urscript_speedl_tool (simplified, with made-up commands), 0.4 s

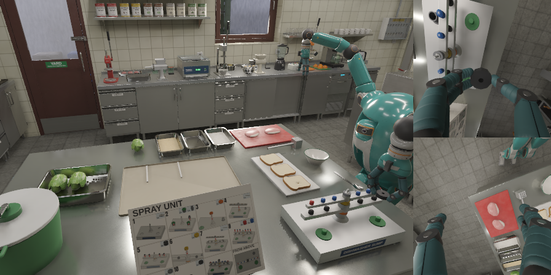R 656 370 1808, 0 100 0, -4 0 -100, 126, tips 0 -75 146, 12 74 147, -12 74 147. L 579 539 687, -1 100 1, 42 1 -91, 28, tips 0 22 145, 12 -23 146, -12 -23 146. Base. Camera 812, 0 44 90, 100 0 0

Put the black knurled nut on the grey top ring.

right: speedl(in_tool([0.000, 0.000, 0.000, 0.00, 0.00, 0.00]), a=5)
right: rq_move(0)
right: set_thumb([0.000, 0.000, 0.000])
right: set_index([0.000, 0.000, 0.000])
right: set_middle([0.000, 0.000, 0.000])
left: speedl(in_tool([-0.010, -0.191, 0.042, -0.05, -0.01, -0.01]), a=5)
left: rq_move(228)
left: set_thumb([0.000, 0.000, 0.000])
left: set_index([0.000, 0.000, 0.000])
left: set_middle([0.000, 0.000, 0.000])
set_base([0.000, 0.000, 0.000])
